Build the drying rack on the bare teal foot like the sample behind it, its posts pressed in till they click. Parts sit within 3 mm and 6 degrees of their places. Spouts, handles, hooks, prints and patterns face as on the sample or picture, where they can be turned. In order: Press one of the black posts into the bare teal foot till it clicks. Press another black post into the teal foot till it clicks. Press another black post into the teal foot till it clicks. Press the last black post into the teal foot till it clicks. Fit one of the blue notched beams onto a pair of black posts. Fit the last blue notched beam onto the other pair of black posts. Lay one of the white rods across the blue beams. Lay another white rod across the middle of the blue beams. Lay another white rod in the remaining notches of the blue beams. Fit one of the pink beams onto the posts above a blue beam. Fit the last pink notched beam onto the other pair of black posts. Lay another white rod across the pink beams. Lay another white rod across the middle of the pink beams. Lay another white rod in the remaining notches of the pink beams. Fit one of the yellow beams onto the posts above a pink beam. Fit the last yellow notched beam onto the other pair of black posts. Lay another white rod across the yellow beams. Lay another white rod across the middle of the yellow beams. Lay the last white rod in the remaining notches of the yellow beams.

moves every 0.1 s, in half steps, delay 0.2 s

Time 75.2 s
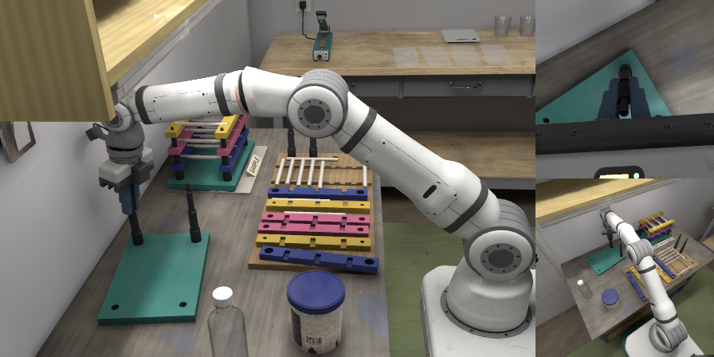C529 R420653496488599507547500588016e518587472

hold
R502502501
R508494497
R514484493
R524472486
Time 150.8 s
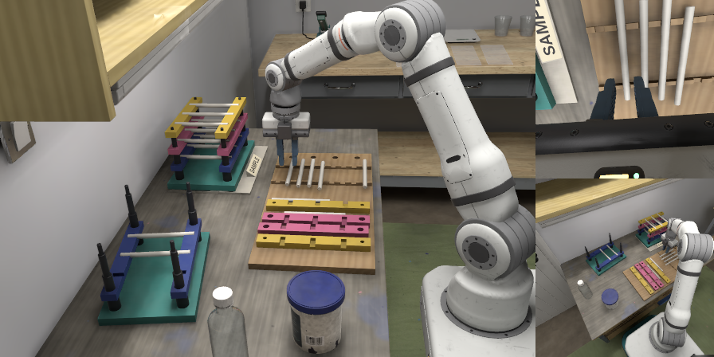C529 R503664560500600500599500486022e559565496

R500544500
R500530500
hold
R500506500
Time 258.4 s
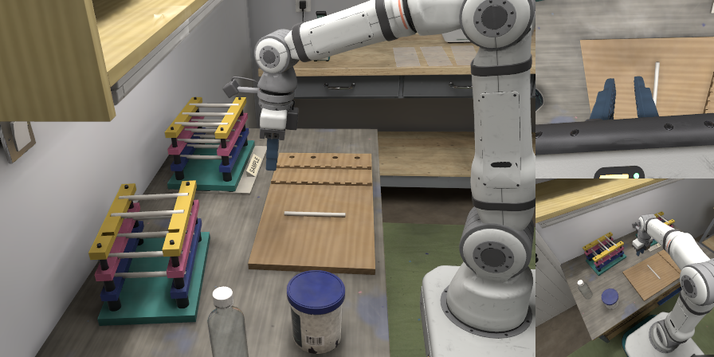C529 R500633502491600500508501600023e586550461

R577574543500504491500
R566586538500506491500
R554588531501506492500
R540584522501504494500
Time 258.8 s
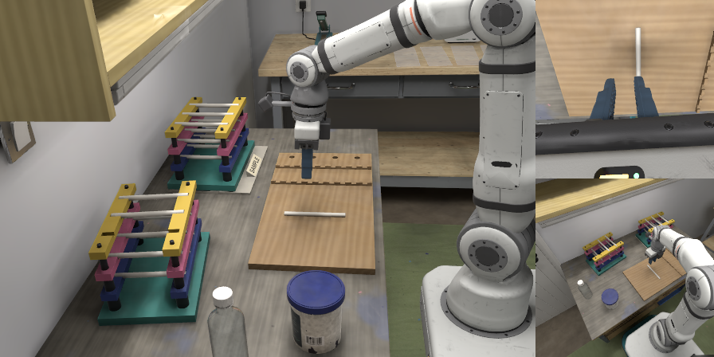C529 R516647511497600500512501599023e587550461

R527568514
R514548508
R507528503501500498500
hold
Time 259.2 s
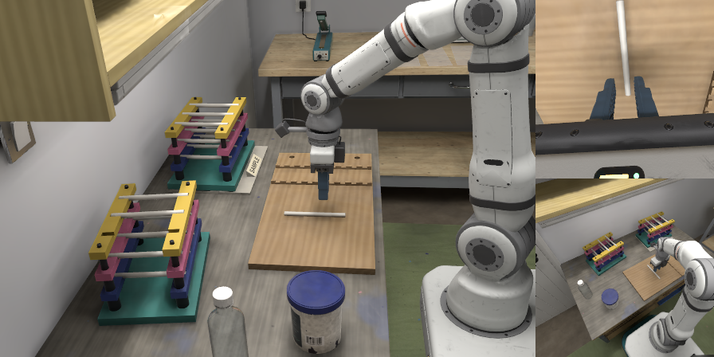C529 R523661514500600500514501599023e583550465

R500504500
hold
hold
R500514500
R498526499
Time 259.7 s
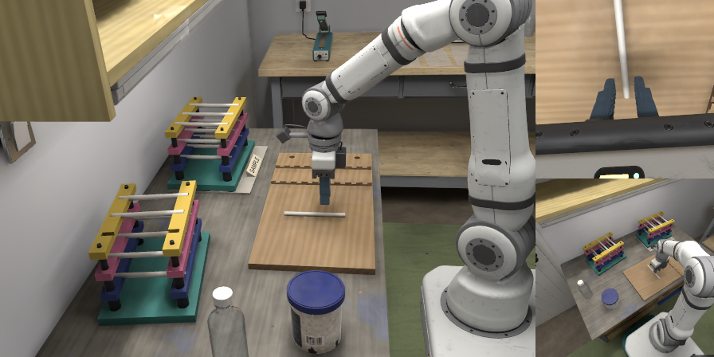C529 R523662515501600500514500599023e583550466

R497542501
R497548501
R499542502
R500530500
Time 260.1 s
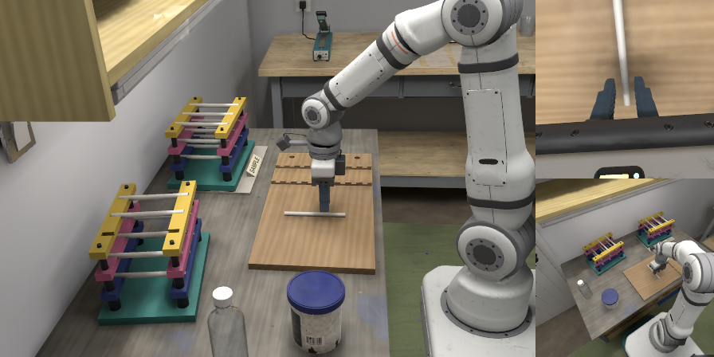C529 R523669515501600500514500599023e579551469

R501516498
hold
R500502500
R499502502500500500478
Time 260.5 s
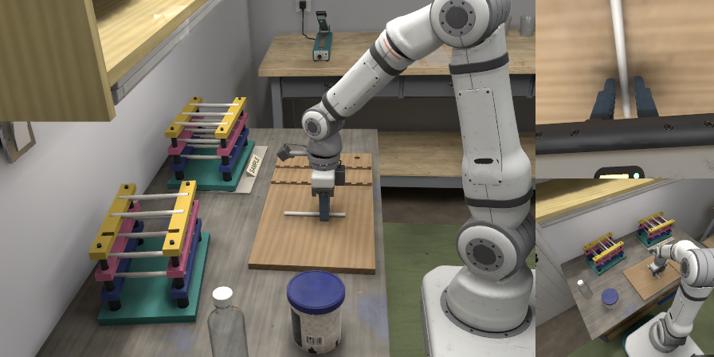C529 R523673514501600500514500599023e577552471

hold
R500502500
hold
hold
hold
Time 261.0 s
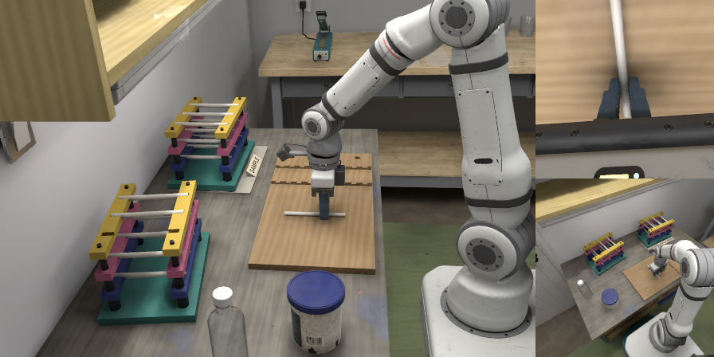C529 R523673515501600500514500599009e577552471

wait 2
R500492500
R501478498
R501454494
R498434484
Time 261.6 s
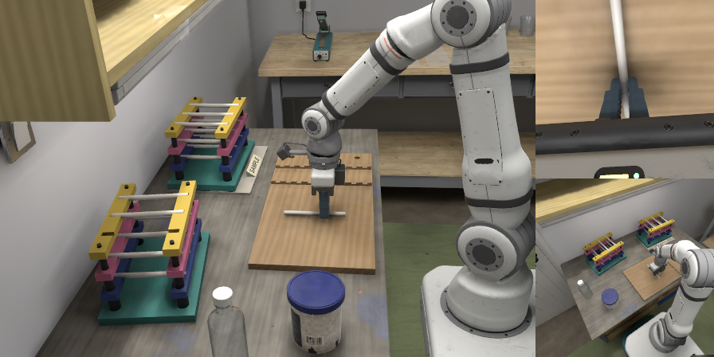C529 R523671514501600500514500599009e578552470

R493418466500498500500
R488414449500496500500
R479416434
R469424427498496499500
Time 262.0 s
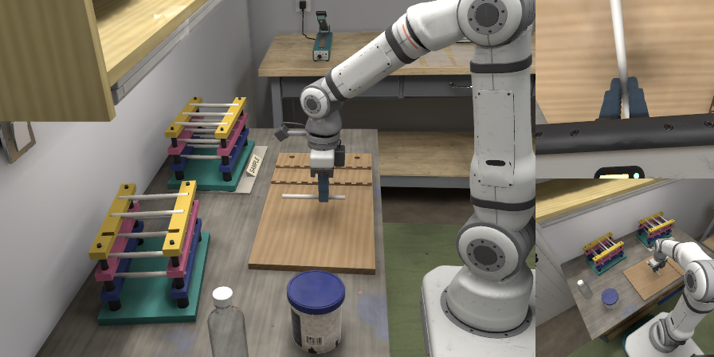C529 R521655508500600500513500599009e588550461

R456434422498496499500
R449444418497496501500
R439456416499496502500
R432466417499496502500
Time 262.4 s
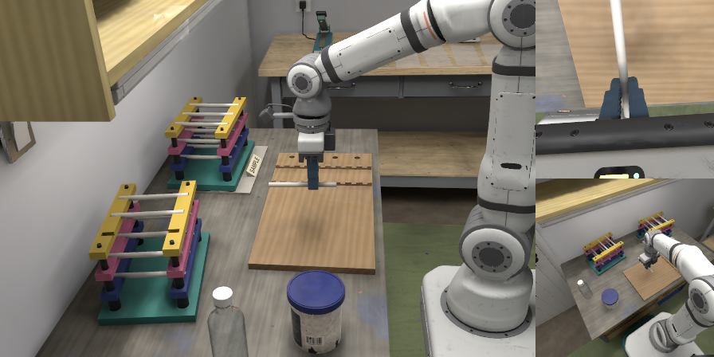C529 R513640492501600500510500600009e593549457

R422476420498494499500
R418482422
R412490426498496499500
R409496429499496502500
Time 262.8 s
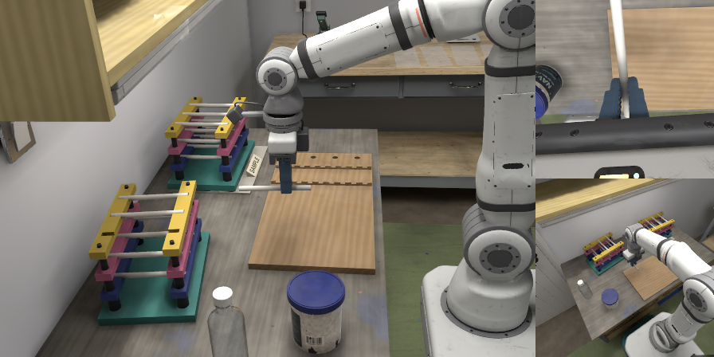C529 R498633476501600500507500600009e586550458

R405502434499496502500
R400504438499496502500
R396508448499496502500
R395510456499496502500
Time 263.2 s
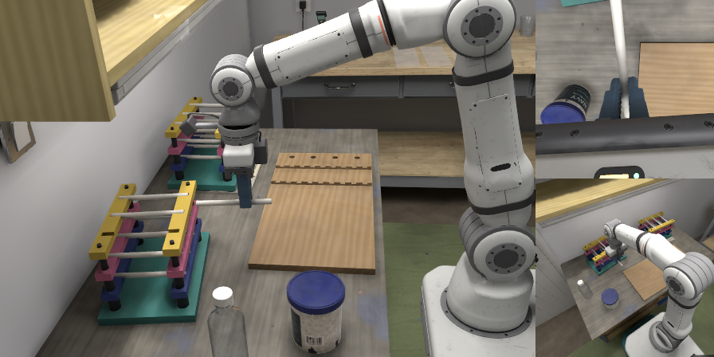C529 R478632462501600500504500600009e569553457

R391510465500496500500
R391510474500496500500
R399508486
R416502498499498502500
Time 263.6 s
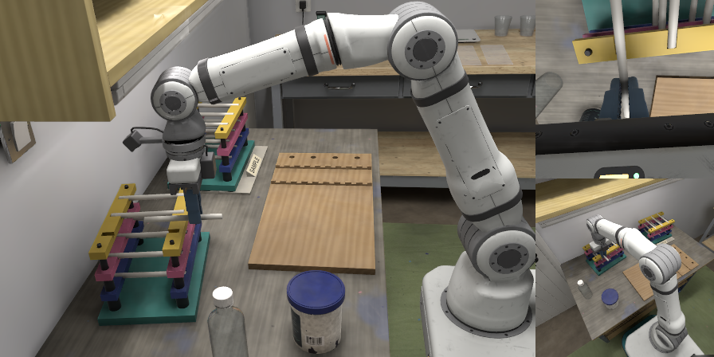C529 R456634454501600501501499600009e548561455

R441500505
R464500508
R484500506
R495500502
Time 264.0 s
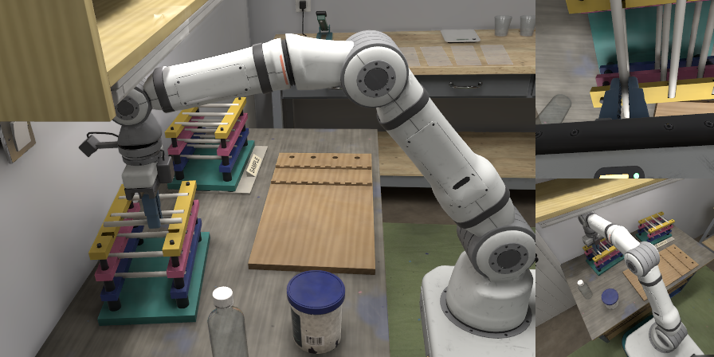C529 R443634454501600500500500600009e536569455

hold
hold
R500510500
R500520500
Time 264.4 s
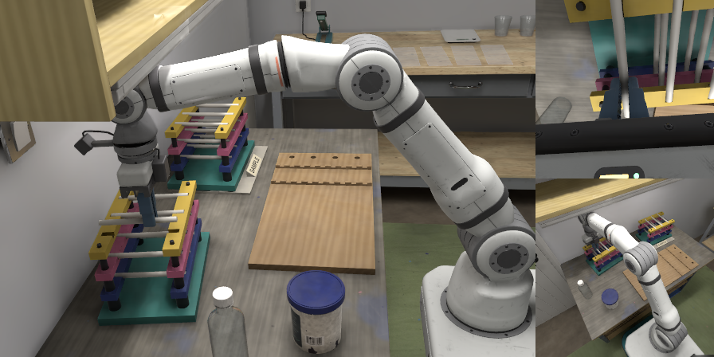C529 R442633455501600500500500600009e535569455

R500528500
R500528500
R500524500
R500520500
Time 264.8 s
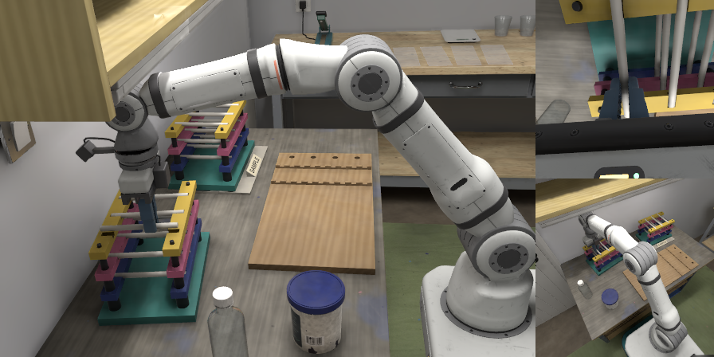C529 R442638455501600500500500600009e535569455

R500512500
hold
hold
R500502500500500500511
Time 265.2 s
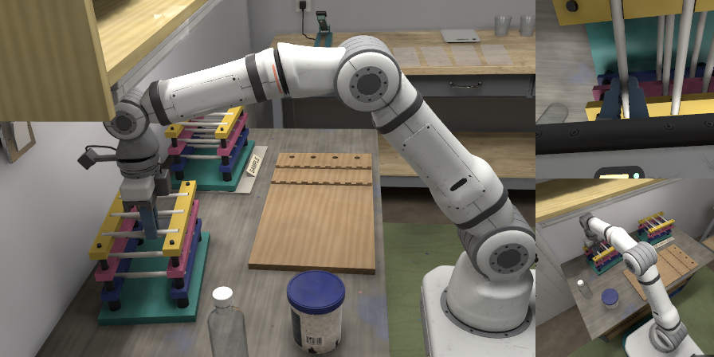C529 R442640455501600500500500600009e534570455

hold
hold
hold
R500498500
R500488500
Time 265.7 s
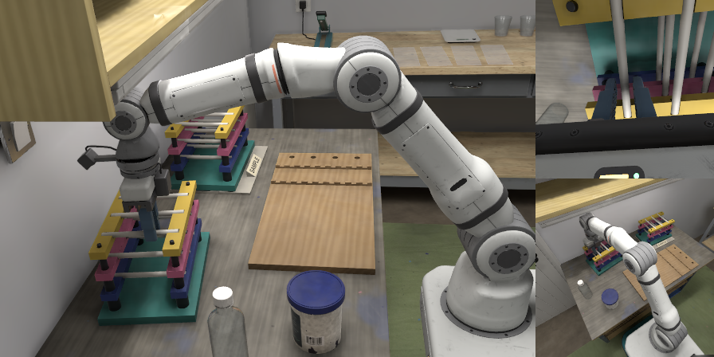C529 R442640455501600500500500600020e534570455

R503480499499500502500
R504478500498500504500
R513482499497500507500
R526488501496498514500
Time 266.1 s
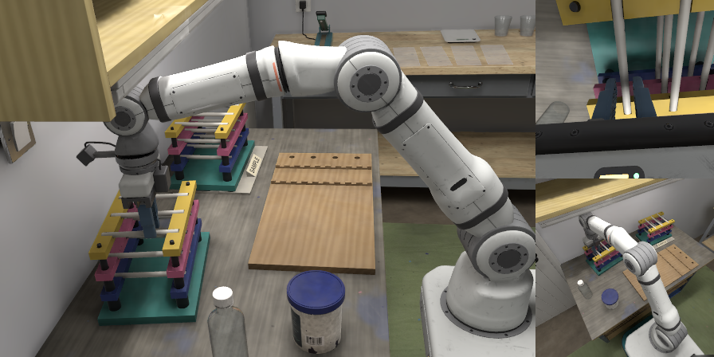C529 R442637454500600500500500600020e536569455

R549488504495496522540
R568486508497496527540
R580476511497496531540
R582464512499500532540
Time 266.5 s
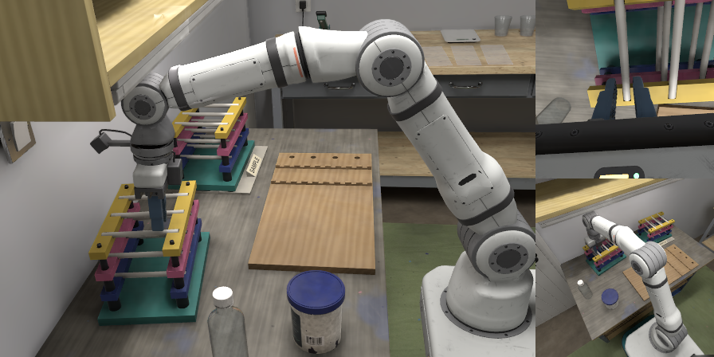C529 R449634455488599497498503600020e552559456

R574460506500502530540
R563466497501504527540
R544478493505504519540
R527486492505504513540
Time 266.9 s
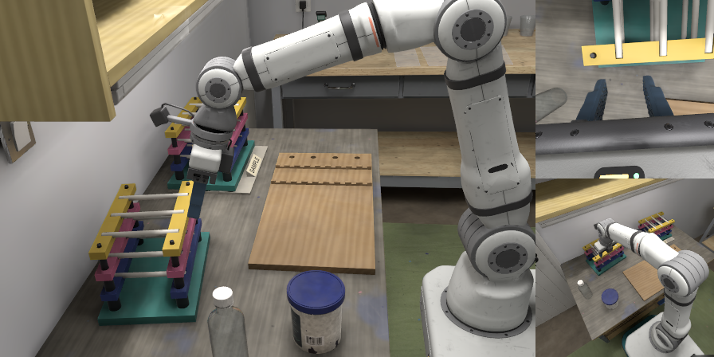C529 R465626457466594496497503600053e579550456

R511494494502502505540
R505500498501502503535
R502502501
R500502500500500500500
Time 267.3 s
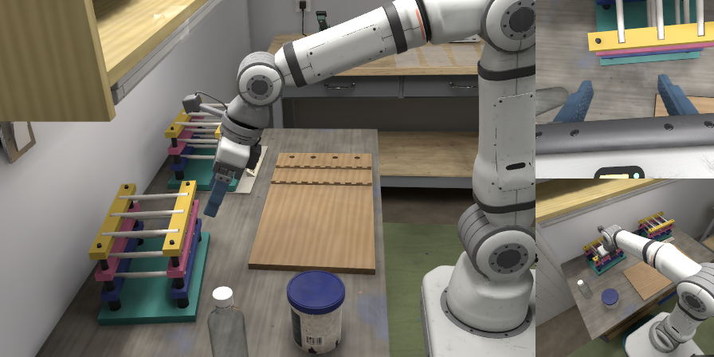C529 R470623455458591499500500600089e586549456

hold
hold
hold
hold
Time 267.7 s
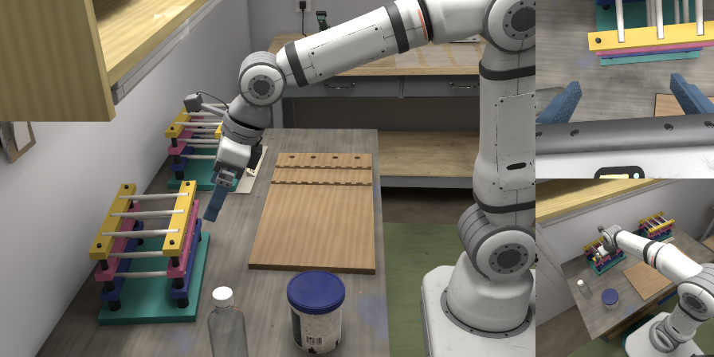C529 R470623455458591500500500600110e586549456

hold
hold
hold
hold
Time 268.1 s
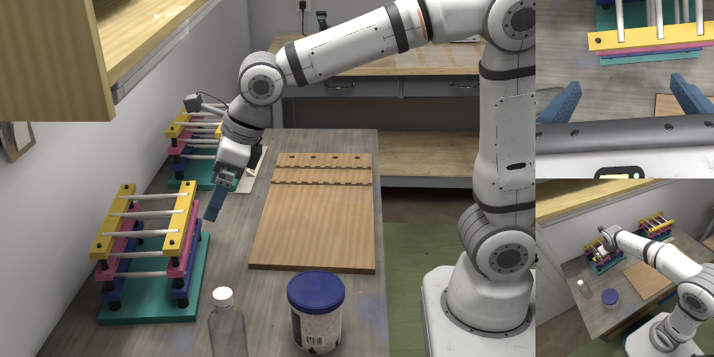C529 R470623455458591500500500600110e586549456

hold
hold
hold
hold
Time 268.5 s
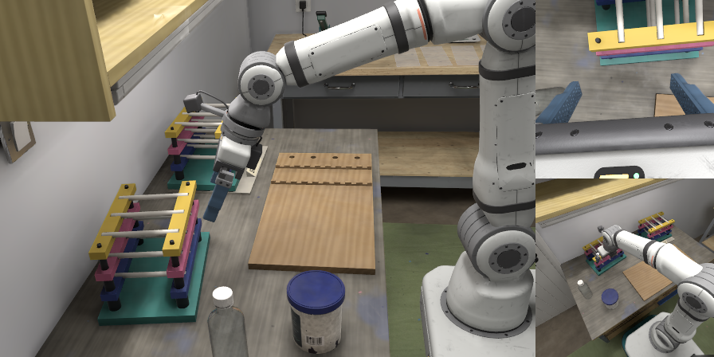C529 R470623455458591500500500600110e586549456

done
